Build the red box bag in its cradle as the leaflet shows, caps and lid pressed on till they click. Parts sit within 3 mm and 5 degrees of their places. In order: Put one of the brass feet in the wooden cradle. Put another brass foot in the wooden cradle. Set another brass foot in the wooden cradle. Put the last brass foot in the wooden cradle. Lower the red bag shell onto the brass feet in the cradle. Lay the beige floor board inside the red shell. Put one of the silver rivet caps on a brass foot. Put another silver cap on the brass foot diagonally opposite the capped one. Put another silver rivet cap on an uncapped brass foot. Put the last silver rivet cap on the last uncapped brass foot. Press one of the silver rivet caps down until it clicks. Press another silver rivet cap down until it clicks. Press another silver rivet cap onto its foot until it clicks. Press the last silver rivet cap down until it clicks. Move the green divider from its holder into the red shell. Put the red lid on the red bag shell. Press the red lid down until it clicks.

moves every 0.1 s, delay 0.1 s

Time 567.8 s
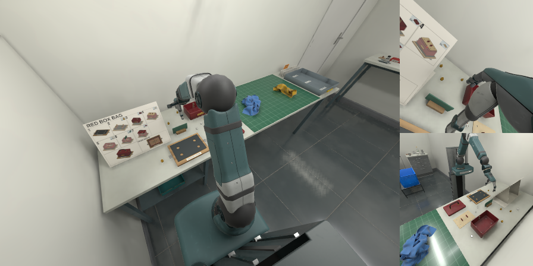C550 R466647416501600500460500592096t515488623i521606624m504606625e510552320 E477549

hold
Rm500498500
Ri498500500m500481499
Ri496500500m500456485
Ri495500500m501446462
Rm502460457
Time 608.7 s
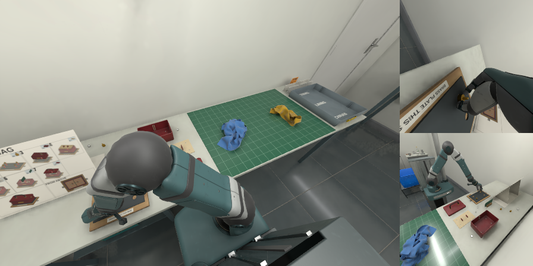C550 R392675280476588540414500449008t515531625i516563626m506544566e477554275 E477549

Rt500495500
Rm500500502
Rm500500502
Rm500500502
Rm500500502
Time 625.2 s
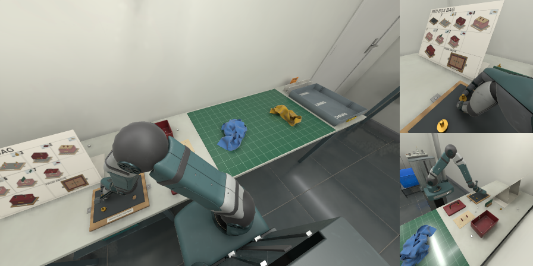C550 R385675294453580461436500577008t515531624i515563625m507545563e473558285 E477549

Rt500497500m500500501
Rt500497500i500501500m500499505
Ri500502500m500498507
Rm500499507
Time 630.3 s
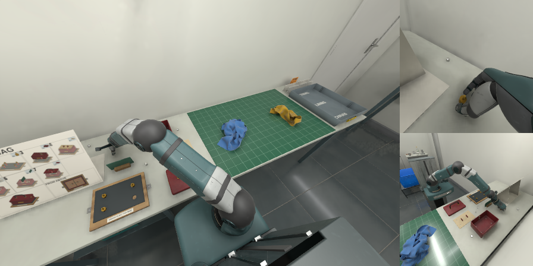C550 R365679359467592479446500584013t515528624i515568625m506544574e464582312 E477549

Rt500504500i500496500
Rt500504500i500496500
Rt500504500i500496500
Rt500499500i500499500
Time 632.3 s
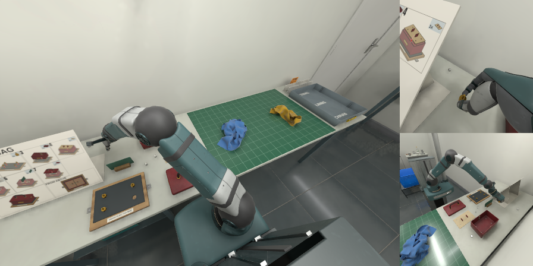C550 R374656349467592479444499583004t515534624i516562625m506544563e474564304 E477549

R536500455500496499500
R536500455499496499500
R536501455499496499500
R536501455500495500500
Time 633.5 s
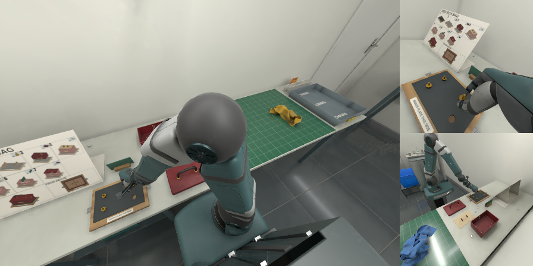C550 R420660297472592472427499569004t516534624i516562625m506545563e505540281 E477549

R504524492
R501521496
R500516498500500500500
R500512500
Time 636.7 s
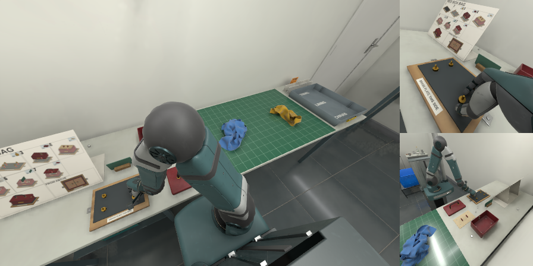C550 R422675294474592471426500567016t515525624i515568625m507543573e491546284 E477549

R500488500
R500479500
R501483500
R500493500
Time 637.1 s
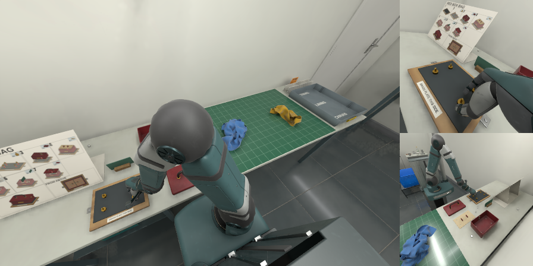C550 R422670294474592471426500567016t515525624i515568625m507543574e496544283 E477549

hold
hold
hold
Rt500496501i500506501m499500504
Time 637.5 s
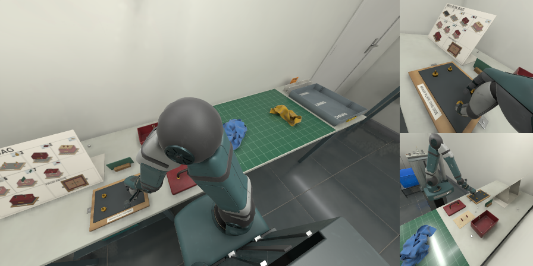C550 R422668294474592471426500567016t515525624i515568625m507543574e497543282 E477549

Rt499485502i500518502m499504521
Rt500473501i506529501m498527543
Rt500469498i506526499m498551544
Rt500477497i506518497m500557526
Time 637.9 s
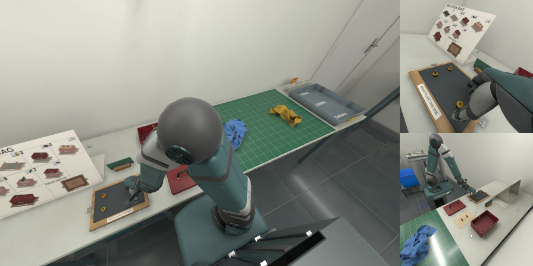C550 R422668294474592471426500567043t515510626i516588628m505549600e497543282 E477549

Rt500488497i504509497m503534506
Ri503504499m502517500
Rm501506499
hold
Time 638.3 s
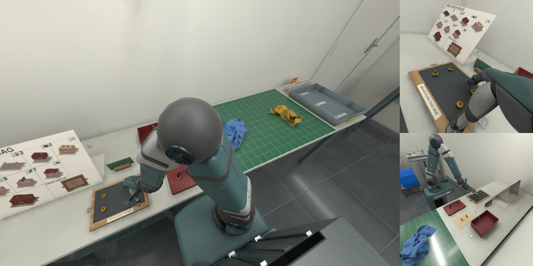C550 R422668294474592471426500567096t515488623i523604625m506605626e497543282 E477549

R500493500t500513502i500492501m500491500
R500474500t500517502i500488501m500488500
R500457504500501500500t500515501i500490500m500488500
R501453514500503498500t500510500i500495498m500488500
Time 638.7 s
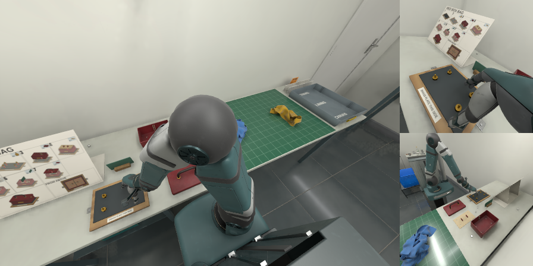C550 R422664294474592471426500567084t515498625i523596627m506598625e502541281 E477549

R500461527501505496500t500510499i500493499m500488500
R498475541501506495500t500512500i500489500m500488500
R499488550501507493500t500511500i500488500m500488500
R499496554501507493500t500510500i500489500m500488500
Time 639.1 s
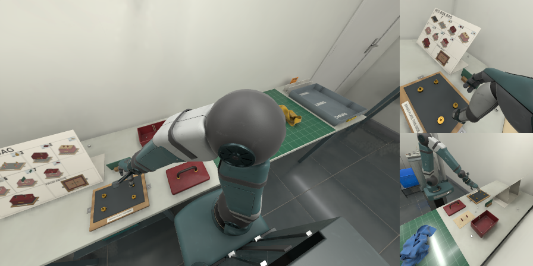C550 R421648307477594474431503573053t515514625i523583626m506581625e515537279 E477549

R500499555501507493500t500508500i500488500m500493500
R500500556501506493500t500502500i500495500m500495500
R500500556500506493500t500503500i500495500m500497500
R500500556500505493500t500502499i500498499
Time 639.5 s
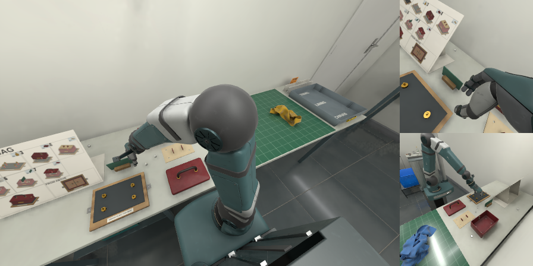C550 R420647329485596476439510579034t515522625i523572626m506571625e509539285 E477549

R501500556500505494500t500501500i500498500
R501500556499504494500t500502500i500498500m500499500
R501500556499504494500t500500501i501500500
R501501556499503494500t500501500
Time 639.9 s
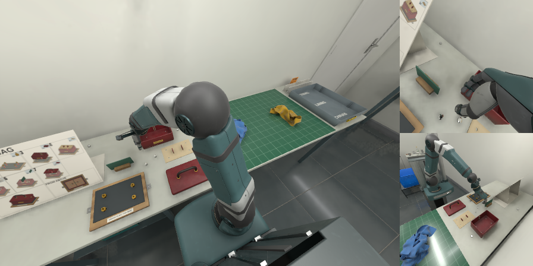C550 R420647352493597476446517582030t515524624i523569625m506569625e502543295 E477549

R501500556498503494500
R500500555498502494500
R500500555498501494500
R500501555498501495500t500499500
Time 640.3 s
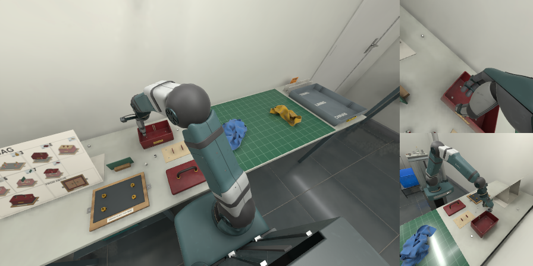C550 R420647374501596473451524584029t515525624i524570625m506569625e494552308 E477549

R500501555497501495500
R500502555497501495500
R500505551497500496500
R500510538498500497500
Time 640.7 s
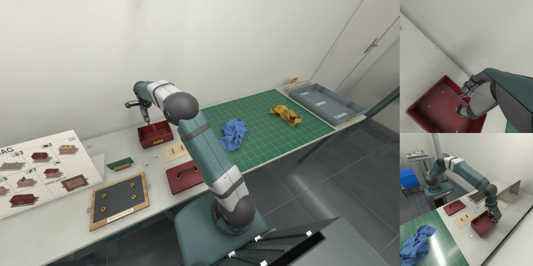C550 R419648397509594468454532583030t515524624i524570625m506569625e487566323 E477549

R500513524
R500512511500500500500
R500510504
R500507500
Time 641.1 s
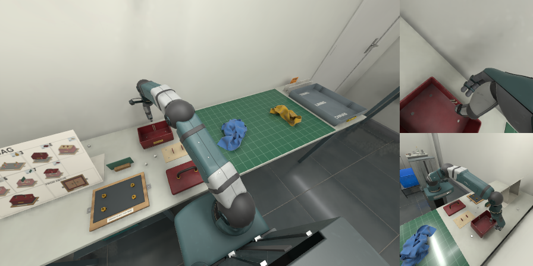C550 R419653406511594467455535582030t515524624i524570625m506569625e484579332 E477549

R500504500
hold
hold
hold
R502510498500504501500
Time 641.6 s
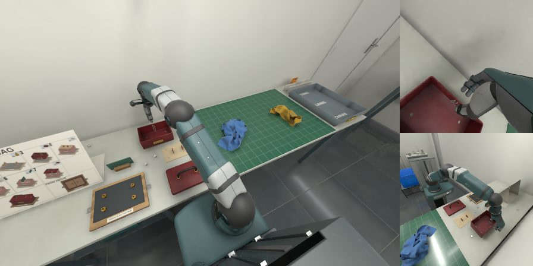C550 R419655406511594467455534583030t515524624i524570625m506569625e484580332 E477549

R504520497499507502500
R503521497499506502500
R501517499
R500515500
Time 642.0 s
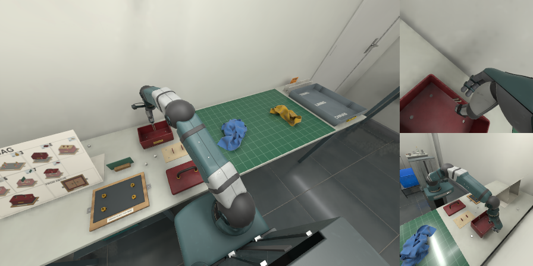C550 R420661405507594466460534585030t515524624i524570625m506569625e484579332 E477549

R500515500
R500515500
R500515500
R500515500
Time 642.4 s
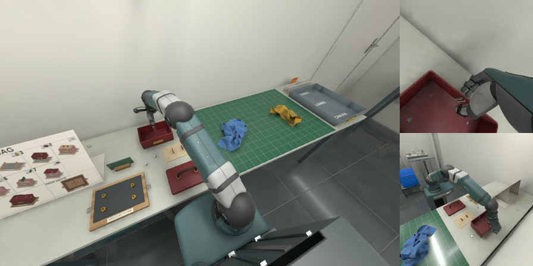C550 R420667405507594466461534585030t515524624i524570625m506569625e483581333 E477549

R500515500
R500515500
R500514500
R500509500
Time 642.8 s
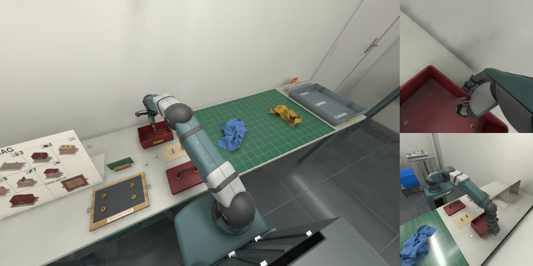C550 R420674405507594465461534585030t515524624i524570625m506569625e482584334 E477549

hold
hold
Rt500505500i499496500m500495500
hold
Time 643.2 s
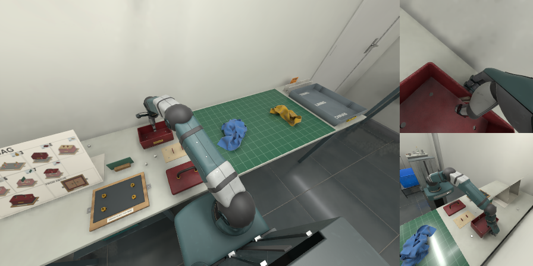C550 R420676405507594466460534585030t515524624i524570625m506569625e482585335 E477549

Rt500505500i500496500m500495500
Rt500505500i500496500m500495500
Rt500504500i500496500m500495500
Rt500505500i500496500m500495500
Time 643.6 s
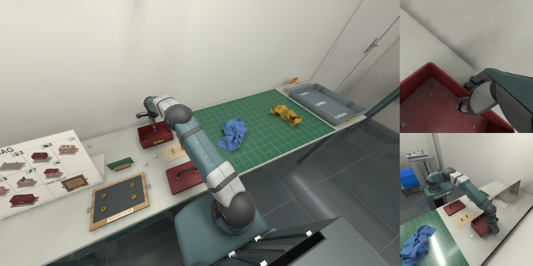C550 R420676405507594466460534585017t515531625i524564625m506562625e482585335 E477549

Rt500505500i500496500m500495500
Rt500505500i500496500m500495500
Rt500501500i500495500m501500500
Rt500499500i500495500
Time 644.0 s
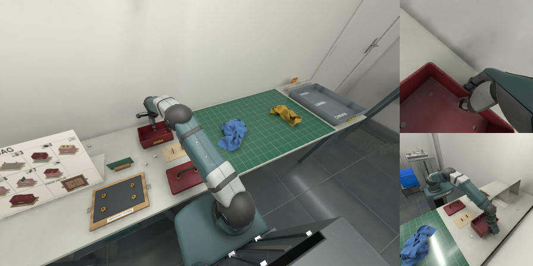C550 R420676405506594466460534585008t515535625i524559625m506558626e482585335 E477549

Ri500497500
Rt500503499i500501500m500497499
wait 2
R500497500
R500494500
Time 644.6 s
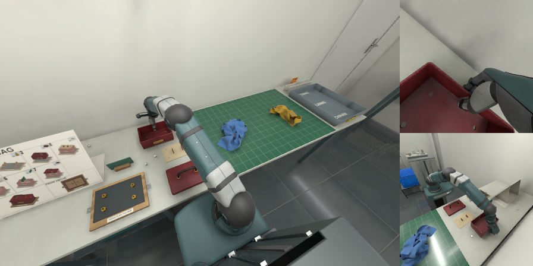C550 R420676405506594466460534585008t515535624i524558626m507558626e482585335 E477549

R500492500
R500490500
R500482500
R500475500
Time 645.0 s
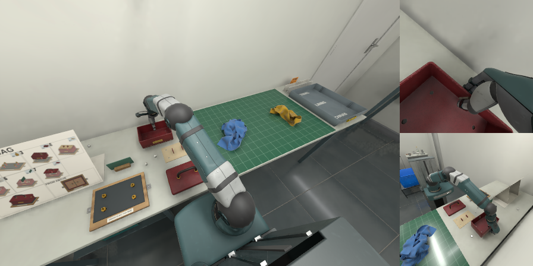C550 R420673405506594466460534585008t516535624i524559626m507558626e482584334 E477549

R500476500
R500483500
R500490500
R500494499
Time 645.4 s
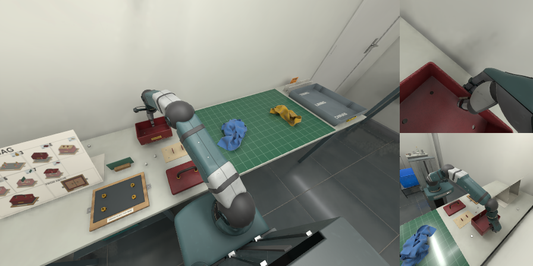C550 R420665405506594466460534585009t516535624i524559626m507559626e484580333 E477549

hold
hold
hold
hold
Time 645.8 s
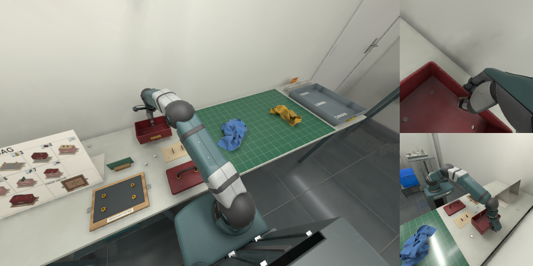C550 R420663405506594466460534585009t516535624i524559626m507558626e484580332 E477549

hold
hold
hold
R518496496499502500500
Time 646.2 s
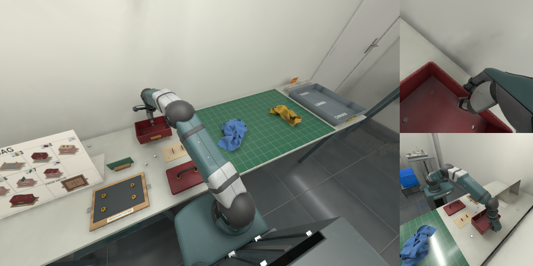C550 R420664405506594466460534585009t516535624i524559626m507559626e484580332 E477549

R536493492499504500500
R545490490499506500500
R545490490499506500500
R545491491499506499500
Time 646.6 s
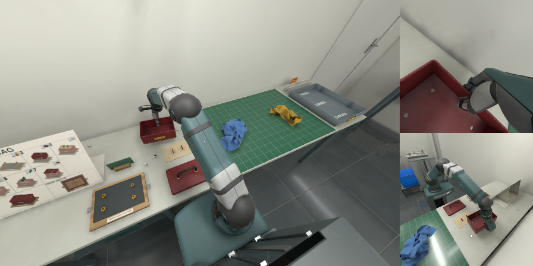C550 R431661402504594466465534587009t516535624i524559626m507558626e490570329 E477549

R545491491499506499500
R545491491499507499500
R545491492499507499500
R545491492499507499500
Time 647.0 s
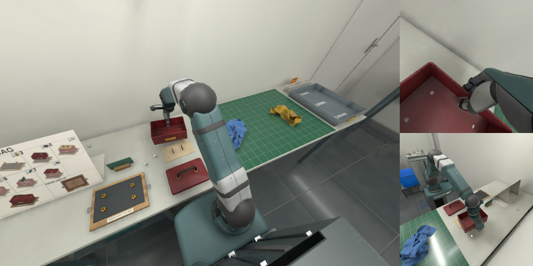C550 R450658399501594465473534590009t516535624i524559626m507559626e500559324 E477549

R545492491499507499500
R545492491499508500500
R546491491499508500500
R546491492499508499500
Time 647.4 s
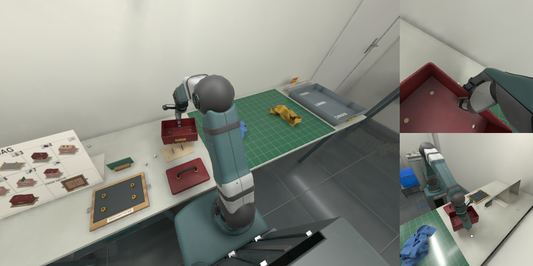C550 R469655395497594465483534592009t516535624i524559626m507559626e510551318 E477549

R546491492499508499500
R546491492499509500500
R546491491499510500500
R546491491499510500500
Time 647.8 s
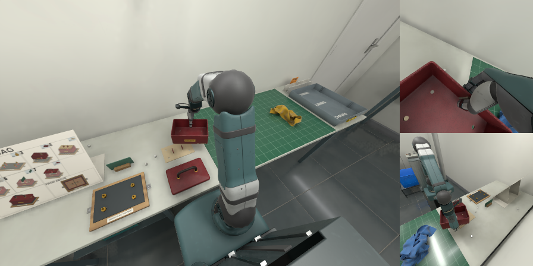C550 R488651392493593465495534594009t516535624i524559626m507559626e518546311 E477549

R546491491499510499500
R546492491499510499500
R546492491499510499500
R546491491499511500500
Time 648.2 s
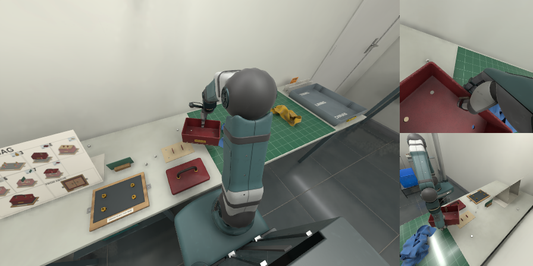C550 R506648388487593466509535593009t516535624i524559626m507559626e525542304 E477549

R547491491499511500500
R547492491499511500500
R547491491499511500500
R547491491499512500500
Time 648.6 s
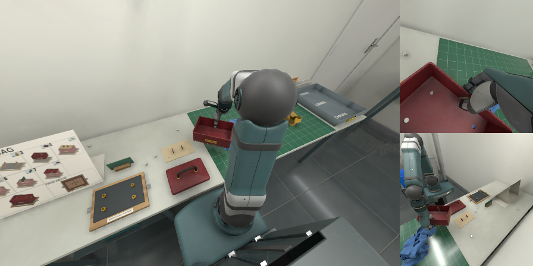C550 R525645385482593469524535590009t516535624i524559626m507559626e530540298 E477549

R547491491499512500500
R547492491499512500500
R547491491499512500500
R547491490499512500500
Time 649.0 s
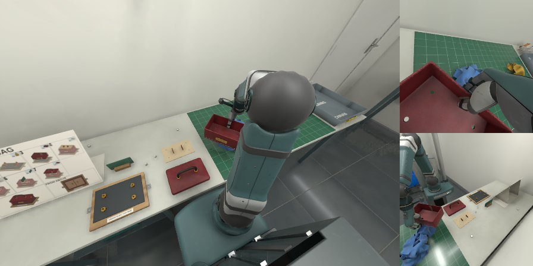C550 R543641381477593472540536584009t516535624i524559626m507559626e533539294 E477549

R547491490500511499500
R547492490500511499500
R544492490499511500500
R528495494499507500500
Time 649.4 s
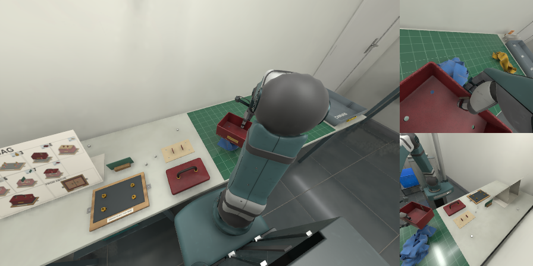C550 R562638378472593476554535577009t516535624i524559626m507559626e536538292 E477549

R512498497
hold
hold
hold
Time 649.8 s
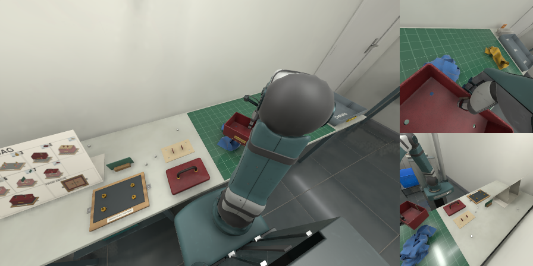C550 R569637376471593478558536573009t516535624i524559626m507559626e538539292 E477549

hold
R499499501
hold
hold
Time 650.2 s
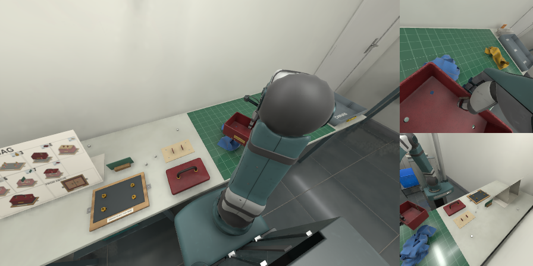C550 R570637376471593478558536573009t516535624i524559626m507559626e538539292 E477549

R500499501
hold
hold
B496500500
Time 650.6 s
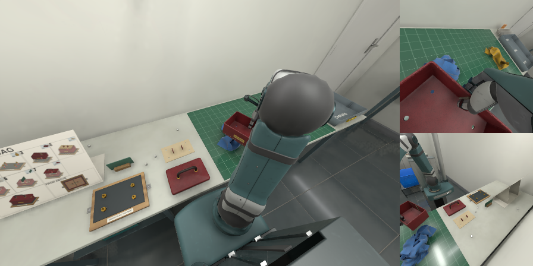C550 R570637376471593478558536573009t516535624i524559626m507559626e538539292 E477549

B485500500
B469500500
B455500500
R500499498 B446500500
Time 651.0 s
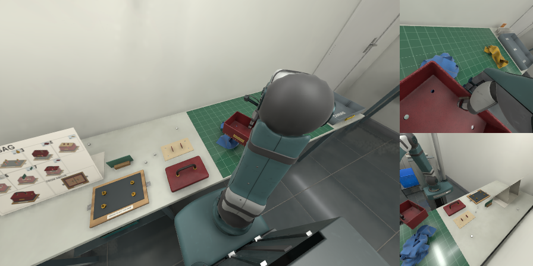C550 R570637376471593477558536573009t516535624i524559626m507559626e538539292 E477549

B443500500
B445500500
B454500500
B467500500
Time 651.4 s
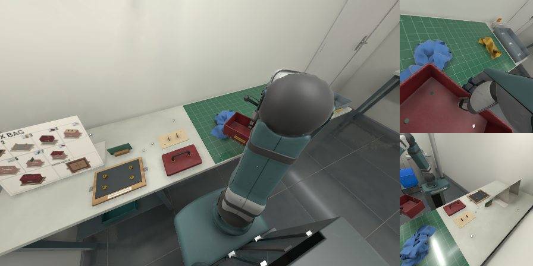C550 R570637377471593478558536573009t516535624i524559626m507559626e538539293 E477549

B483500500
B495500503
B501500511
B501500523
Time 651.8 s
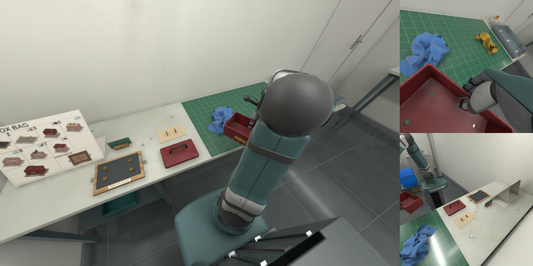C550 R569637377471593478558536573009t515535624i524559626m507559626e538539293 E477549

R499499500 B500500535
B500500546
R499499500 B500500555
R499499500 B500500563
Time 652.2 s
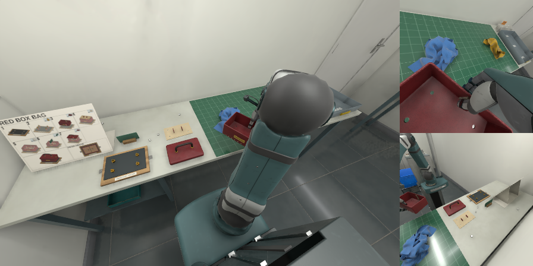C550 R569637377471593478558536573009t515535624i524559626m507559626e538539293 E477549

B500500569
R499499500 B500500574
B500500578
B500500581
